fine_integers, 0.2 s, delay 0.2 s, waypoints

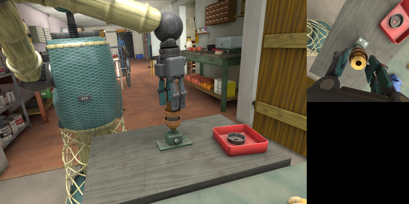R 580 306 162, 0 0 -100, 97 25 0, 54. Camera 1110 90 362, -91 26 -33, 30 95 -8
57974,30569,16200,19163,24859,50,5437

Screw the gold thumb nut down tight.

58033,30491,16121,6773,30606,-22,5441
